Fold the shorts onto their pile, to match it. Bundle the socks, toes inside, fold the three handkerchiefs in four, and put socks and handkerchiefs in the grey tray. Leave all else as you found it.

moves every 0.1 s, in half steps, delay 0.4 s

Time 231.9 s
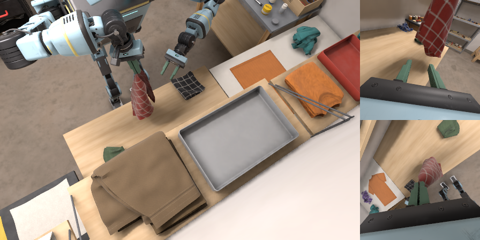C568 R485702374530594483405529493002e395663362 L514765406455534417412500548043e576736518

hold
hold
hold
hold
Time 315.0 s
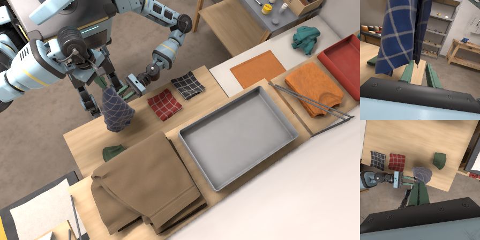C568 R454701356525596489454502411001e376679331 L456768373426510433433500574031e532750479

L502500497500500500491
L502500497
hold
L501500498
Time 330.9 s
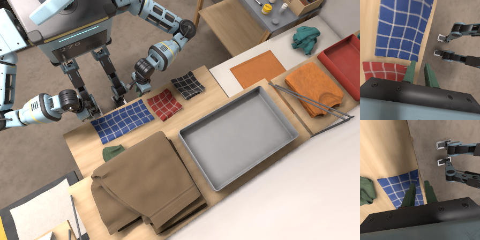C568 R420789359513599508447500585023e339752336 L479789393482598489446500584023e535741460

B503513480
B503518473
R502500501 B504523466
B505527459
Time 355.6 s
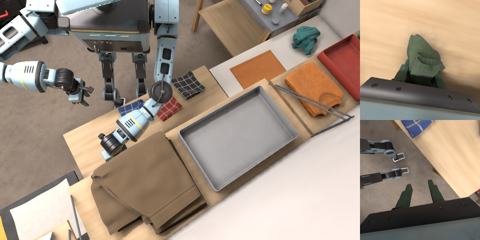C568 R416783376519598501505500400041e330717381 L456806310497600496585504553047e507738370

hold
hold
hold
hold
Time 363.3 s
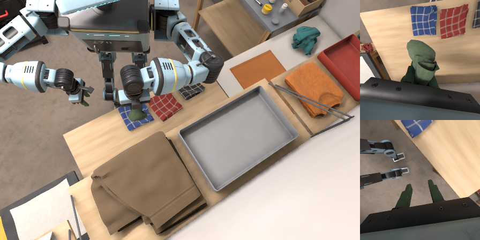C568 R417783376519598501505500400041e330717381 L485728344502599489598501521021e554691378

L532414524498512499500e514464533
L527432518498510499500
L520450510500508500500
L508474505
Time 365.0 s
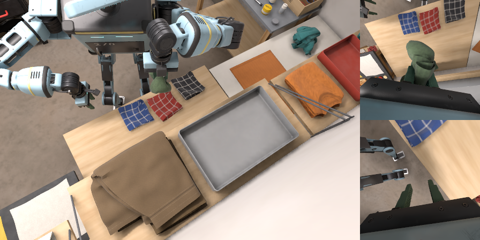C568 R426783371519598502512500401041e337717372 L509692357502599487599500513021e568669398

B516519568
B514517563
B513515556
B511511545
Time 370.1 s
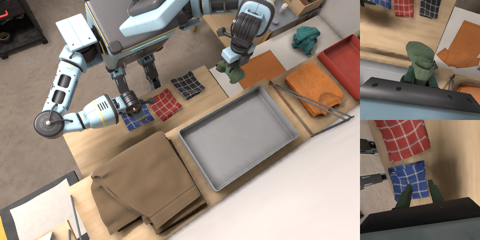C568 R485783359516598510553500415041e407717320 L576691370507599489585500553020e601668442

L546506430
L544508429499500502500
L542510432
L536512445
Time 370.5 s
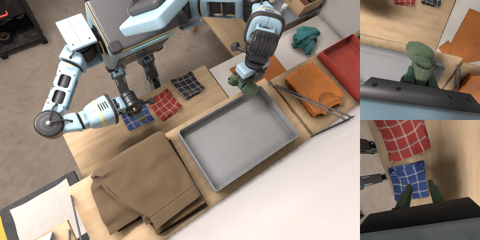C568 R485783359516598510553500415041e407717320 L587691355507599489585500553020e596669432

L525508459
L511504479
L504500493
hold
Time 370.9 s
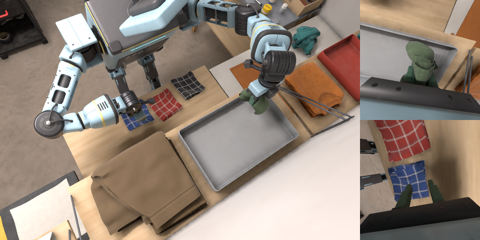C568 R485783359516598510553500415041e407717320 L596693341506599489585501553020e587670418

hold
hold
hold
hold
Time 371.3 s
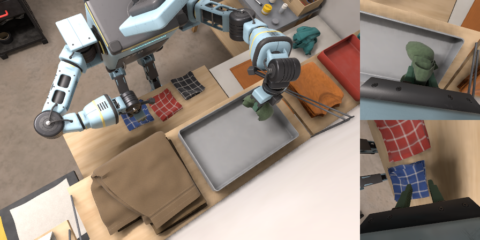C568 R485783359516598510553500415041e407717320 L599694337507599488585500553020e582671412

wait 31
L506514494502498501500
L512528489503498502500
L516542487503500502500
L516548487503500502500
L513546492503500502500
L505542496
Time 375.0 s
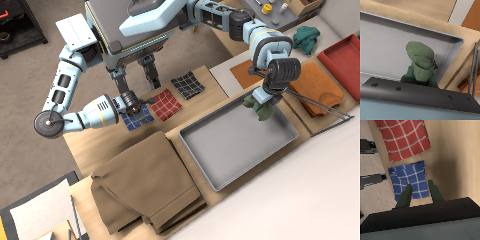C568 R485783359516598510553500415041e407717320 L600695336507599489584500554020e581672411

L503536499502498501500
L502528501502498501500
L500516500
L498508499
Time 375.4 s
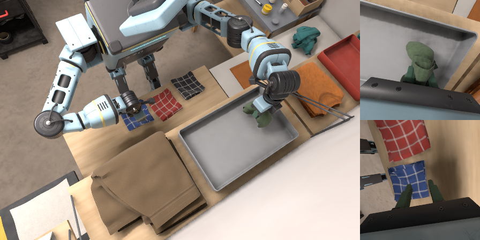C568 R485783359516598510553500415041e407717320 L603705334505600492585500553020e581677408

hold
L500502500
hold
hold
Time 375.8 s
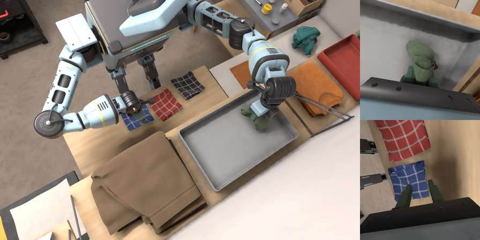C568 R485783359516598510553500415041e407717320 L603711334504600493584500553020e584680409

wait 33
L500502500500500500490
L500506500500500500516
hold
hold
hold
L500500500500500500497
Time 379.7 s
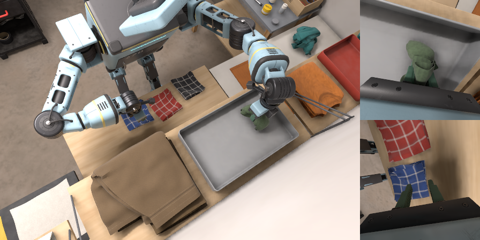C568 R485783359516598510553500415041e407717320 L603711334504600493585500553020e584680409

hold
L500500500500500500520
hold
hold
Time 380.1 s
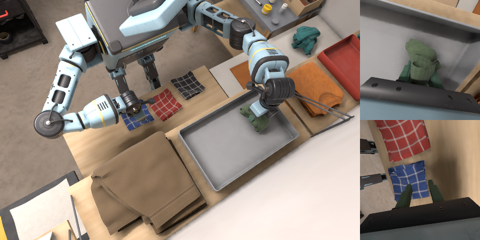C568 R485783359516598510553500415041e407717320 L603712334504600493584500554036e585680409

hold
L500500500500500500518
hold
hold
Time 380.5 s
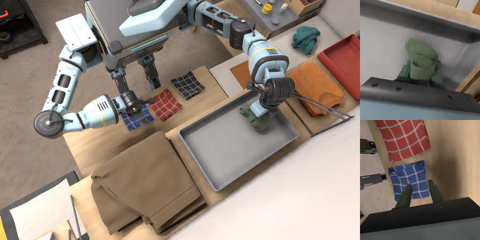C568 R485783359516598510553500415041e407717320 L603712334504600493584500554048e585680409

hold
L500500500500500500518
hold
hold
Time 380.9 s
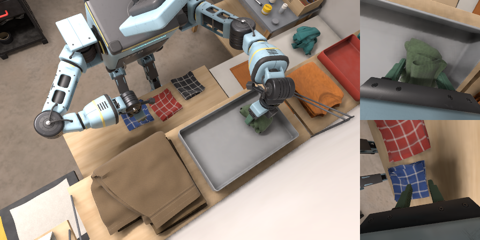C568 R485783359516598510553500415041e407717320 L603712334504600493584500554072e585680409

hold
L500498500500500500516
hold
L500498500
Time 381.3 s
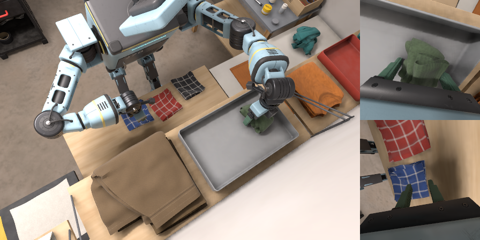C568 R485783359516598510553500415041e407717320 L603712334504600493584500554090e585680409

hold
L500498500500500500504
L500486500
L499472502
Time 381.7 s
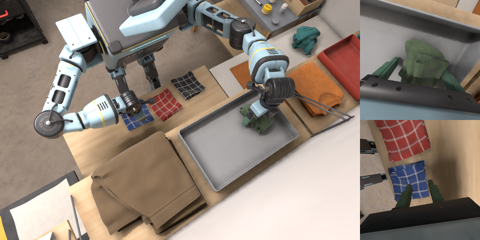C568 R485783359516598510553500415041e407717320 L603712334504600493584500554106e585680409

L495454504497500498500
L491438506493500496500
L487426516492500495500
L484424521493500496500
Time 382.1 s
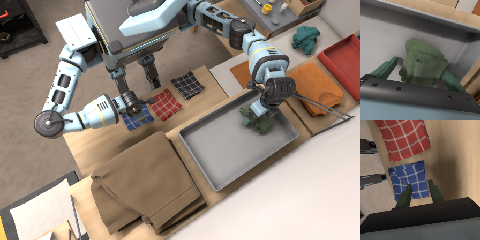C568 R485783359516598510553500415041e407717320 L603710334504600493584500554110e584680409

L490452512497500498500
L496486502
hold
hold
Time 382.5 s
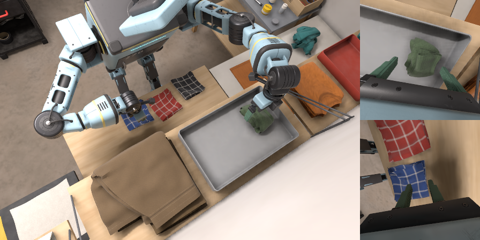C568 R485783359516598510553500415041e407717320 L601697336507599489584500554110e582673411

R498500499 L488498518500498500497
R497502498502502501497 L474498540500496500500
R497504498 L463496560499492502491
R495506497501502503500 L451496571499490502485e551490572
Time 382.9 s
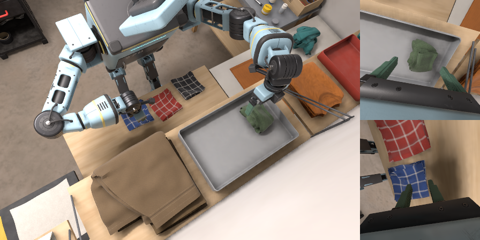C568 R485783359516598510553500415041e407717320 L600691337508599487584500554110e581670412

R493506496501502503500 L442496577501490503500e542488571
R491506496503502502500 L439498579501488503491
R492508495503502502500 L434498579501486503500
R492510495502504504497 L431498577502486504487
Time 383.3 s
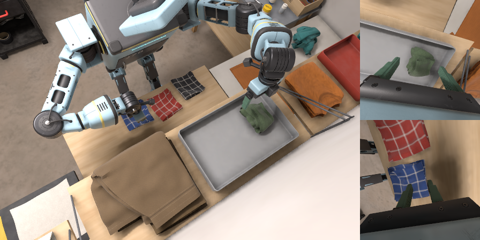C568 R485784359516598511553501415038e407718320 L595691345508599487583500556099e590670421

R490510493502504504500 L426498569502484504500
R488512490503504502500 L418502559501480506494
R486512488503502502500 L419516540500474507500
R486514488 L425538520501470510495
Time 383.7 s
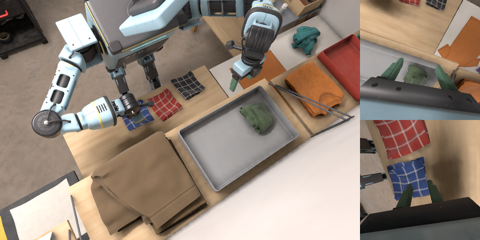C568 R483785358514598512551503414038e405718321 L581691361508599487577502563083e598668436

R488514490 L432560506501470513500e497502491
R489512491 L436576499501474513496
R489510491 L443582496501476510500
R491510492 L447584494501478510496
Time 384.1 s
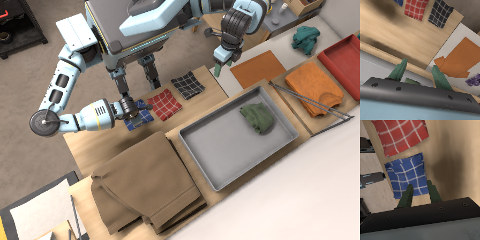C568 R480788356512598514549506413035e402719322 L564692374507599488566505575064e599666441

R493510493 L448586492499480509500
R492508495 L448588492499480509496
R492506495 L449588490499480509500
R492506495 L449586490499480509497
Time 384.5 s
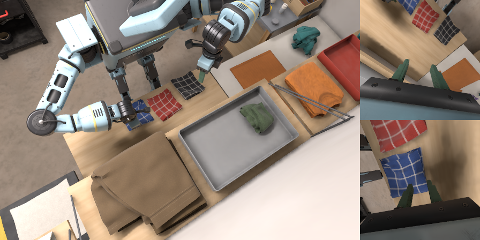C568 R478790353512598514549506413035e399720323 L550708374501599489549509587055e599668437

R494506494 L449586490502478508500e484524456
R496506495 L447584489505478508500e475520450
R496504495 L444584490505478508500
R495504497 L444582490507480507497
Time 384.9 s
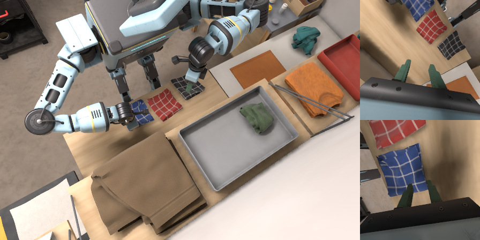C568 R476792352512598514549506413035e397720324 L538727372497599488534512593047e598674430

R497504498 L444582490507480507500
R498504496 L446582488507480507500
R498504496 L444584490508480505500
R497504498 L444582487508480505496
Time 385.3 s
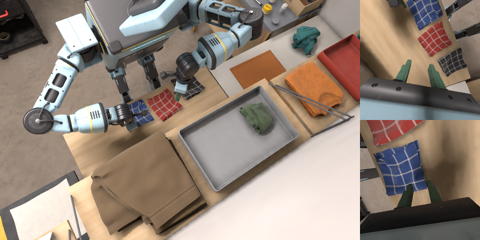C568 R475793351512598514549506413035e396720324 L526746370493599490517511598044e593679419

R497502498 L444582487507478507500
R497502498 L446584488507478507500
L447584487507480507500e455556463
L446582484508480505500
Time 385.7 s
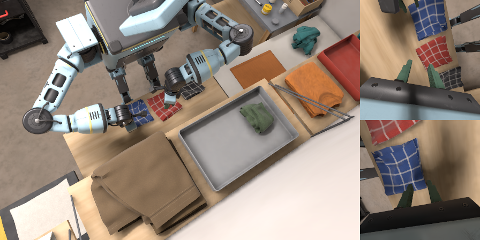C568 R474794350512598514549506413035e395720324 L514765367489599495501505600041e585689406

R500500500 L455568485507482504500
L469548489504488505497
L483528496502494504497
L494510498
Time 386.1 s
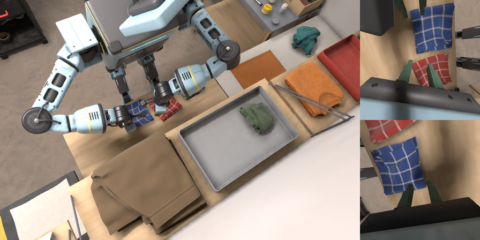C568 R474795350512598514549506413035e394720325 L502784364484599499485498599037e575702397

hold
hold
hold
hold
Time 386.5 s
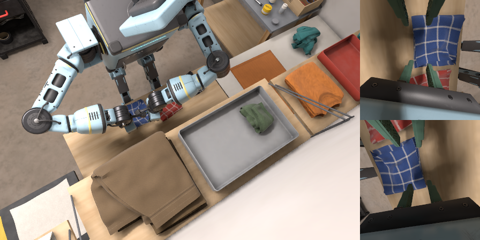C568 R473795350512598514549506413035e394721325 L495795362481598502476493597034e568711393

hold
R501522498502500501497 L502522497501500498503
R502544497503500502500 L503542495503500499500
R501544498e516514498 L502544497
R500534500 L501536498
R503524499 L497526501
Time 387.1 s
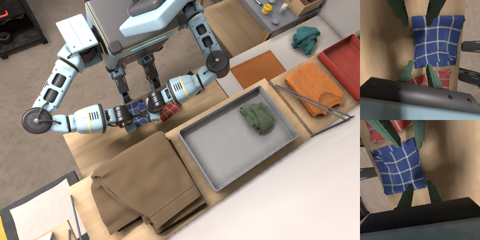C568 R474795350512598514549506413035e394721325 L495796362481598502476494597034e568711393

R500518500 L499518502
R500510500 L500508500
R499504502500500500493 L500504500502498501490
R498504503503500502500 L499504504
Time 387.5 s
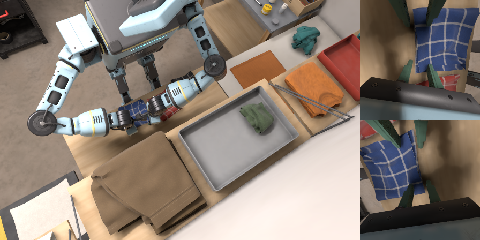C568 R474804349511598516549508413032e397724324 L495805361481598503476492597037e566717393

R496504507508500503486 L499504509506500502481
R492504512 L497504512
R492504516505500503491 L497504512506500502491
R492506516 L496504517
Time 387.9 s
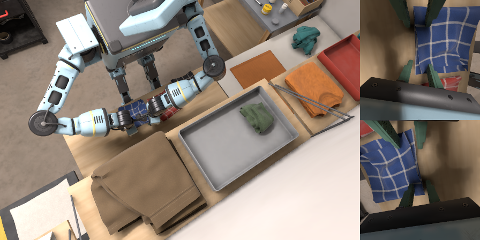C568 R474805349511598515549508413030e397725324 L495806361481598503475493597037e566718393

R493506510502500501495 L498504513503500499495
R493506507502500501495 L499504509500500500495
R492508505 L498506506
L501506506
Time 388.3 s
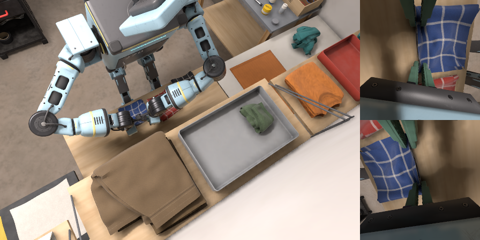C568 R473805351510598519549512413010e397725324 L494806363480598506475489596009e566719393

hold
hold
hold
hold
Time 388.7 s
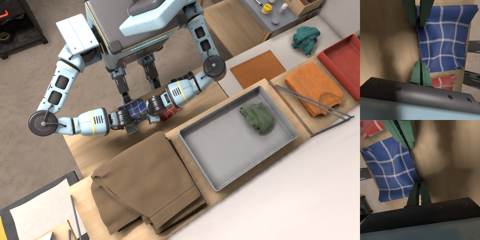C568 R473805352509598519549512414006e397725325 L494806365480598506475489596003e567719393

R496498502498500499500 L501494503
R495484504 L499480504
R495470504496502499500 L498464503497500498500
R498460506494502498500 L497454505495502497500e489428491
R500452507495500497500 L497448505496502499500e460372484
R499448509497500498500 L497446508496500499500e455366492
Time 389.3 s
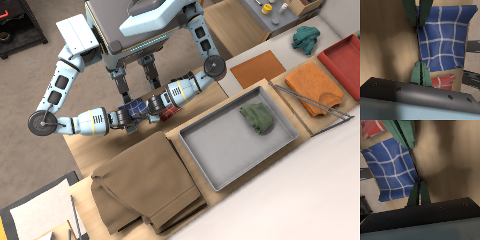C568 R472804353510598519549512414004e396725325 L494805365480598506475489596003e567719393

R500446512497502498500 L502446508495500497500e466392504
R501446513494502498500e494490501 L502448511497502498500e478418512
R503446509494502498500e499474497 L506446509496502499500e489430517
R507446504495502497500e503466495 L507446504494502498500e497436519
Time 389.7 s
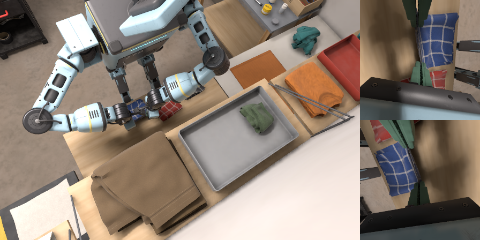C568 R472795354512598515548508413003e394722325 L493795366481598503476492597003e564703391

R512446503495502497500e509472494 L512448503494500498500e504444524
R517448499495502497500 L519448500494500498500e511450527
R524450496494502498500 L524448496494498498500
R528454497494504498500 L528452494494498498500
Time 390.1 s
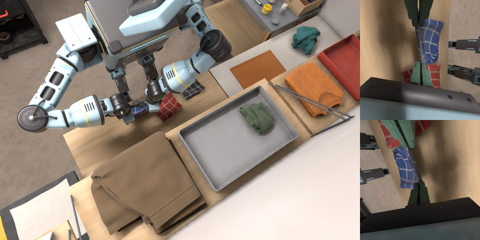C568 R472783356514598511547503412003e393717325 L494782368482598499476497597003e558682393

R525460498495504497500 L527462496494500498500
R518470498495502497500 L519472496494500498500
R510484499 L511484498
L504494498
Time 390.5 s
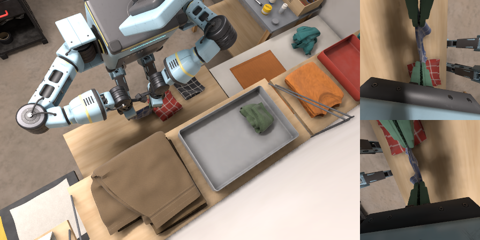C568 R477771356516599506545498411003e396711323 L498771368484598494476502597003e560670399

hold
hold
hold
hold
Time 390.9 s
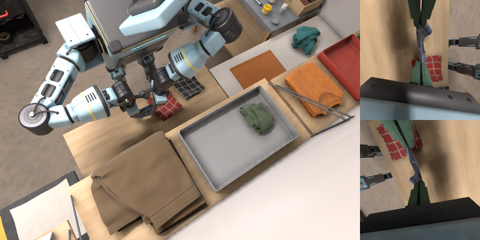C568 R480766356518598503544495410003e400708322 L502765367484598490476506597003e564666404

hold
hold
hold
hold
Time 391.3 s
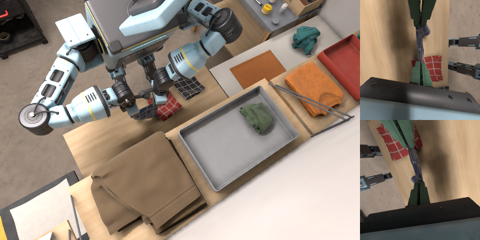C568 R480766356518598503544495410003e400708322 L502765367484598490476505597003e564666404

hold
hold
hold
hold
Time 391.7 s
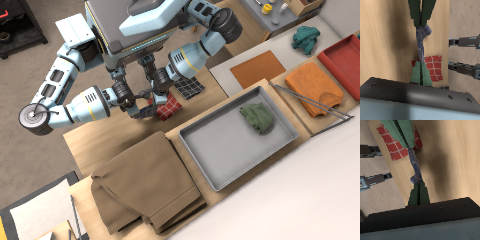C568 R480766356518598503544495410003e400708322 L502766367484598490476505597003e564666404

hold
hold
hold
hold
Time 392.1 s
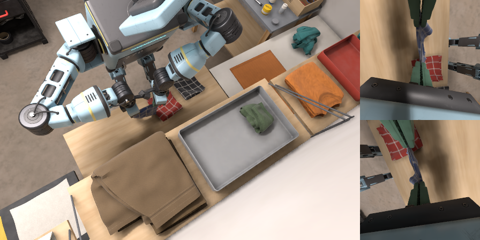C568 R480766356518598503544495410003e400708322 L502766367484598491476505597003e564666404

hold
hold
hold
hold
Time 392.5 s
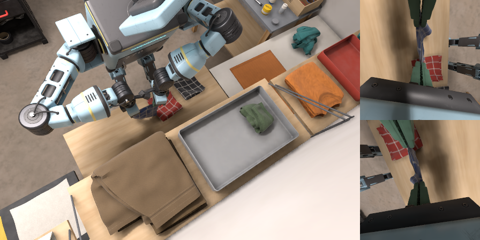C568 R480766356518598503544495410003e400708322 L502766367484598491476505597003e564666404

hold
hold
hold
hold
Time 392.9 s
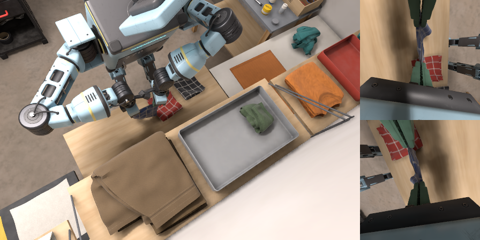C568 R480766356518598503544495410003e400708322 L502766367484598491476505597003e564666404

hold
hold
hold
hold
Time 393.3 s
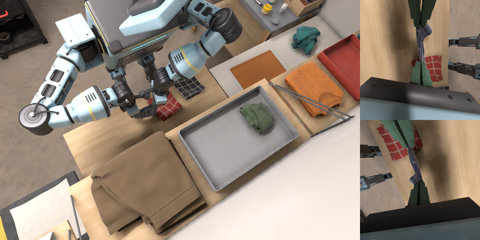C568 R480766356518598503544495410003e400708322 L502766367484598491476505597003e564666404

hold
R517492497498500499500 L517492497
R534482491 L534482491497498501500
R551470488496502499500 L554470487494496498500
